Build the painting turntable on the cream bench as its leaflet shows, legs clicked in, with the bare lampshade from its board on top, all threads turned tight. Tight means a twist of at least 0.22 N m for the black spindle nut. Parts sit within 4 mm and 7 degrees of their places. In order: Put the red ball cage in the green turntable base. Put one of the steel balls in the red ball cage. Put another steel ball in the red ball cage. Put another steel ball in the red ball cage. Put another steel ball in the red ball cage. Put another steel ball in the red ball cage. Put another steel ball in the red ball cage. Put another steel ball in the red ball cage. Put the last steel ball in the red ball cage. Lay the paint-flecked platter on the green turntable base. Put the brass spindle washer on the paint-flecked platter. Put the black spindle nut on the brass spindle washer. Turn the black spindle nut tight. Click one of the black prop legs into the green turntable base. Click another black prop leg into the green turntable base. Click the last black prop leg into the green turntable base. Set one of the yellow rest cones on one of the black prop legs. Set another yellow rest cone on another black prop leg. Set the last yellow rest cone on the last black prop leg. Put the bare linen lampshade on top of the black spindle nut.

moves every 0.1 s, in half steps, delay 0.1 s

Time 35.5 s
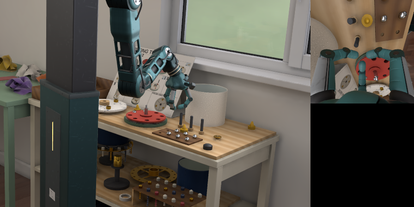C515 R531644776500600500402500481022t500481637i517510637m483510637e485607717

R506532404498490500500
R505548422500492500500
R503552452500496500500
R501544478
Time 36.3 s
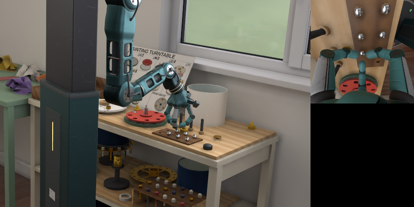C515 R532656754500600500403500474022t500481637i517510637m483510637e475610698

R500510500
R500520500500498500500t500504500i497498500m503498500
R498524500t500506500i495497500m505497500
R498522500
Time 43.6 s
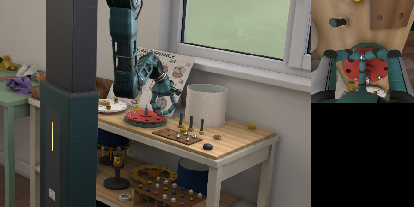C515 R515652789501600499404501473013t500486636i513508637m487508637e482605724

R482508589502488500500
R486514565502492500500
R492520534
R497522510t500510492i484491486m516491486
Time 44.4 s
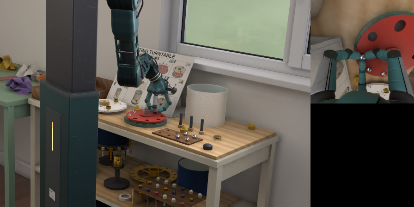C515 R511657807501600500406500466013t500486636i513508637m487508637e482601736

R500498500t500505497i491495494m509495494
Rt500500501i499500500m501500500
Rt500499500i501500500m499500500
R500494500t500498500i502501500m498501500
R500484500t500496500i503502500m497502500
R500474492t500495500i504502500m496502500
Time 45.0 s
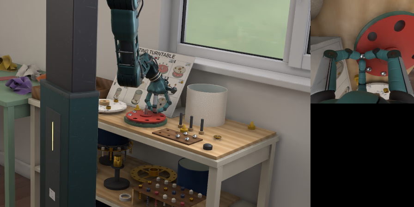C515 R511656806501600500406500466014t500485637i514508637m486508637e482601736

R506472464i502501499m498501499
R514476433
R520486407
R525492393
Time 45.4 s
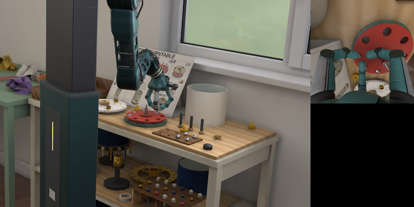C515 R512651800501600500406501466022t500481637i516510637m484510637e482603730

R529498392
R535500394
R544502399
R554504403
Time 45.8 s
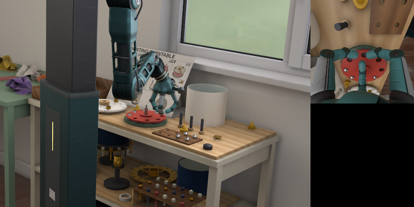C515 R519650775500600500406500466022t500480637i516510636m484509636e479609707

R564506408
R570508412500500500500
R571512420
R565516428
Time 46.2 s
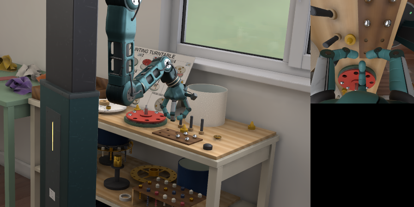C515 R533651756500600500406500465022t500480637i516510636m484509636e476610699

R545522449
R524526471
R509518491
hold
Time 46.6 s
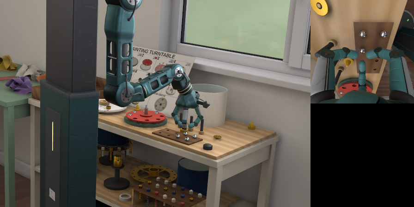C515 R541656747500600500406500465022t500480637i516510636m484509636e475610698

R500500500
hold
R500502500
R500510500
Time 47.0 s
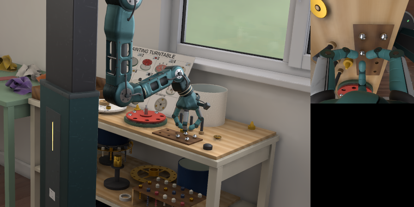C515 R541656746500600500406500466022t500480637i516510636m484509636e475610698

R500518500t500504500i498499500m502499500
R500522500500498500500t500506500i496498500m504497500
R500522500
R500514500t500505500i496497500m504497500
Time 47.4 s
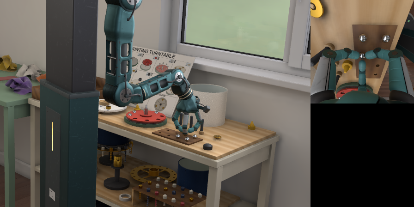C515 R541660747500600500406500465014t500485637i514508637m487508637e474610698

Rt500500499i499500499m501500499
Rt500505496i492495494m509495494
R498500500t500511491i485491487m516491487
R498488502t500511492
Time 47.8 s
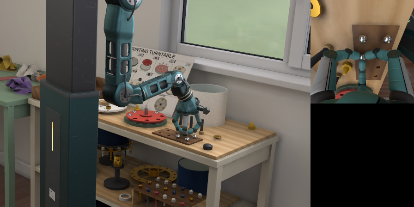C515 R541661747500600500406500465013t500486636i513508636m487508637e474610697

R492476505t500510493m515491488
R471470518500502500500i486492489
R444472535500504500500
R421478549500504500500
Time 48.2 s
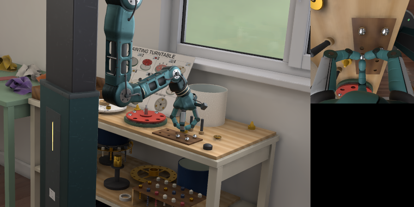C515 R537656749500600500406500466013t500486636i513508636m487508637e474610697

R410484559500504502500t500510492i485491488
R404488560500504502500t500512491i483490486m517490485
R404488562500504502500t500513490i482490484m519489484
R404492562500506502500t500514490i481489484m519489483
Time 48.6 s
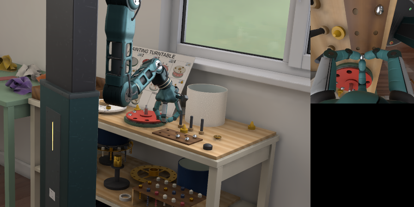C515 R518653761501600500405501468013t500486636i513508636m487508637e474609696

R404494562
R404496562500504502500
R408500560500504502500t500513490
R425510549500504502500
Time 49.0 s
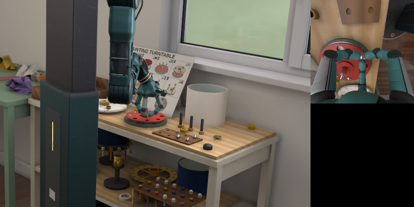C515 R496652775501600500404501472013t500486636i513508637m487508637e476609706

R446516535
R471522518500502502500i482490484m518490484
R490522505t500511491i484491486m517491486
R498516500t500508494i487493490m513492490
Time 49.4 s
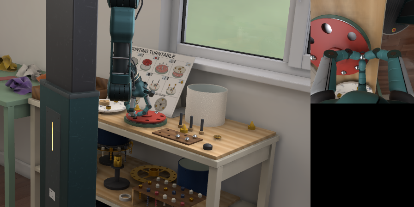C515 R488655780500600499404500473013t500486636i513508636m487508637e475609710

hold
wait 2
Rt500504497i493496495m507496495
R500498500t500501500i499500500m501500500
R500496500t500499500i501500500m499500500
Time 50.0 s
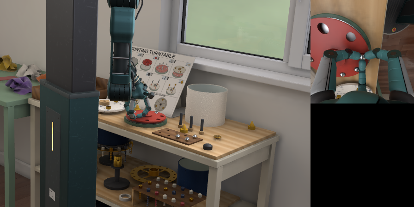C515 R488657780500600500404500473013t500486636i513508637m487508637e475609710

R500494500t500498500i502501500m498501500
R500486500t500496500i503502500m497502500
R504476496t500495500m497502500
R521474481500502500500
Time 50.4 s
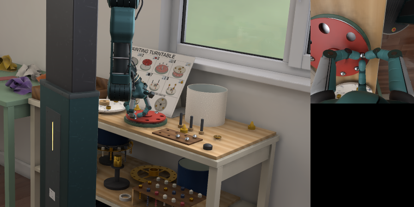C515 R488654780500600500404500473018t500483637i515509637m485509637e475609710

R541480460500504500500
R560488442500506500500
R570492432500508500500
R575496428500510500500
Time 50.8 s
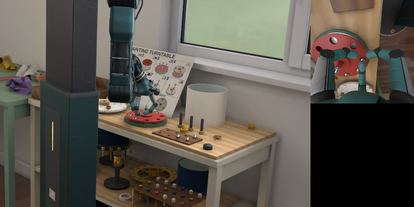C515 R497651771500600500403500477022t500480636i516509637m483510637e476609701

R575500428500508498500
R577502427500508498500
R577504427500508498500
R575504428500508498500
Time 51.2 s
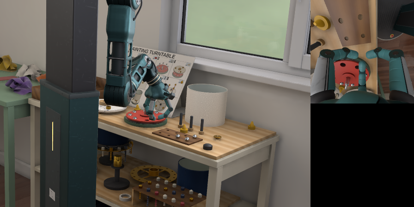C515 R513651756499600501402499483022t500480636i516509637m483510637e473609692

R575506428498508498500
R570512432498508498500
R564518440498508498500
R543522459
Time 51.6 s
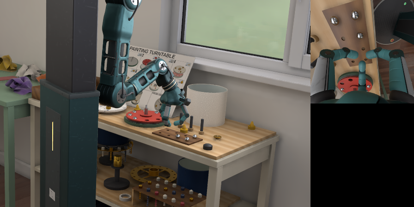C515 R527652743499600500401500488022t500480636i516509637m483510637e469609690

R521520479500502498500
R506514492
hold
hold
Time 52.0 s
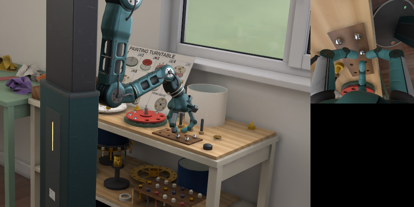C515 R533656737500600500400500490022t500480636i516509637m483510637e467609691

hold
hold
R502510502
R502520502500502500500t500504500i497498500m503498500
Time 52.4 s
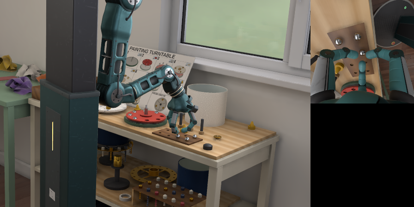C515 R533657737500600500401500490022t500480636i516509637m483510637e467609691

R500524500t500506500i495497500m505497500
R500522500
R500514500t500504500i495497500m505497500
R500506500t500500499i497498498m502499498
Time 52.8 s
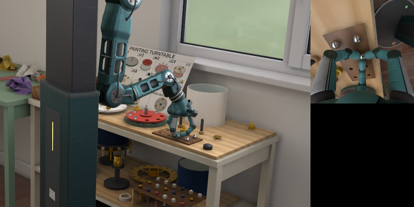C515 R533661737500600500400500491013t500486637i513508638m487508637e467609690

Rt500506495i489494491m510494492
R500502500t500511491i483490484m517490485
R500488502t500513490i481489482m519489483
R496474508t500512491i482490484m517490485
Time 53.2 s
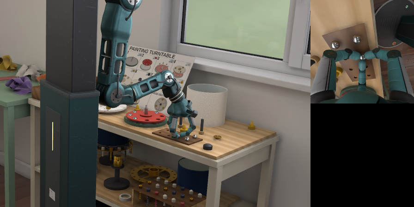C515 R533660737500600500400500491013t500486636i513508637m487508637e467609690

R482464533500496500500t500509493i485492488m514492488
R464464558500494500500m514492489
R451472579500492502500t500509494
R446480591500492502500t500510492i484491486m516491487
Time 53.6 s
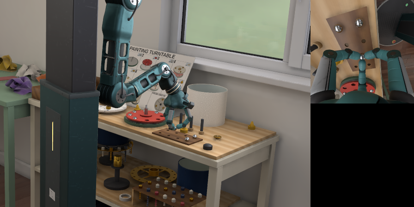C515 R528654745501600500401501488013t500486636i513508637m487508637e470609691

R450484597500492502500t500511492i482490485m517490486
R458486602500490502500t500513491i481489483m519489484
R471492606500490502500
R485496611500490500500t500511492i483490485m517490486
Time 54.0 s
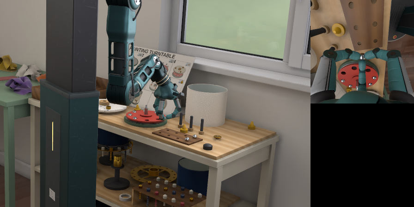C515 R518650769500600500402500481013t500486636i513508637m487508637e478609705

R495500612502492500500t500512491i481489484m518489484
R499504608502492502500
R501514588502492502500
R500522564500494500500
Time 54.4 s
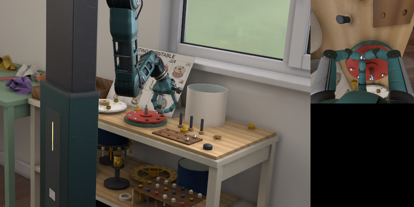C515 R517651789500600499403500475013t500486636i513508637m487508637e482607720

R500528532
R501524510
R500516500
R500506498502500500500t500508494i486492488m513492489
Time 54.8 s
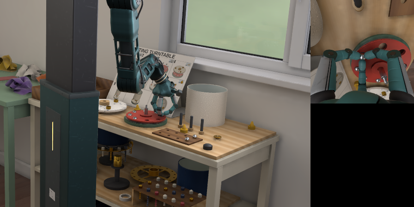C515 R517657795500600499404500474013t500486636i513508637m487508637e483604727

Ri487492489m513493490
hold
Rt500506496i490494492m510494493
R500498500t500502499i496498498m504498498
Rt500499500i501500500m499500500
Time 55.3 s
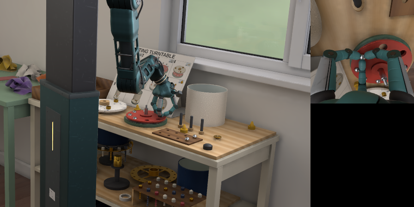C515 R517657795500600500404500474013t500486636i513508637m487508637e483605726

R498496500t500498500i501501500m499501500
R498494500t500497500i502501500m498501500
R500484498t500496500i504502500m496502500
R501474490
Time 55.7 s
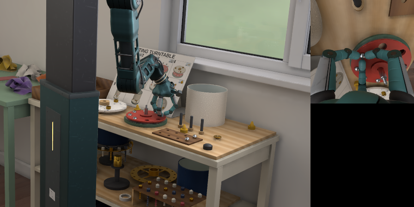C515 R517656795500600500404500474017t500483636i514508637m486508637e483605726

R502472462500498500500t500498500i502501499
R502478428
R504486402500496500500
R507492390500496500500
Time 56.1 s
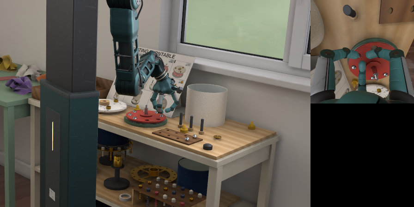C515 R517651787500600500404500473022t500481636i517510637m483510637e482607720

R513498387500496500500
R525500389498496500500
R544502399498496500500
R564504410498496500500
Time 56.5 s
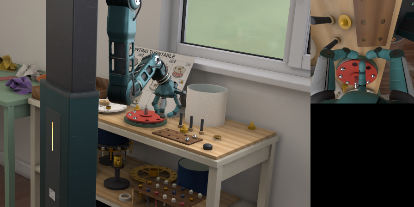C515 R520650764500600501405500470022t500481636i517510636m483510637e477610701

R583506423500496500500
R592506436500496500500
R596510444
R589516449498496498500
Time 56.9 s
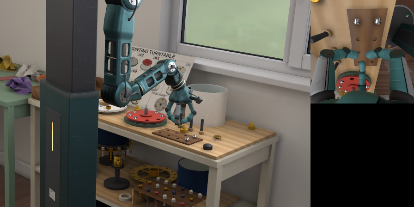C515 R536651747499600501406500467022t500481636i517510636m483510637e474609697

R562524464
R533526480
R513518491
hold
